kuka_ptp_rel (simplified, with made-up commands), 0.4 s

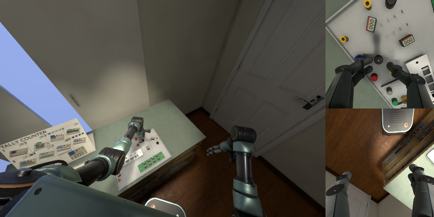R joints 9 5 106 5 -115 -88, 452 -260 1013, 0 0 -100, 0 100 0, 126, tips 0 -75 146, 12 74 147, -12 74 147. L joints 26 6 48 5 -74 7, 532 296 826, 0 0 -100, -98 -20 0, 30, tips 0 24 145, 12 -23 146, -12 -23 147. Torso joints 902. Base. Head 14 46. Camera 133 19 1664, 67 16 -72, 23 -97 0

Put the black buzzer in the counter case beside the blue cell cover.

R: PTP_REL {A1 0.03, A2 -0.01, A3 -0.05, A4 -0.01, A5 0.01, A6 -0.01}
L: PTP_REL {A1 1.09, A2 0.03, A3 -2.91, A4 0.55, A5 1.78, A6 -0.96}
L: GRIP(30.2)
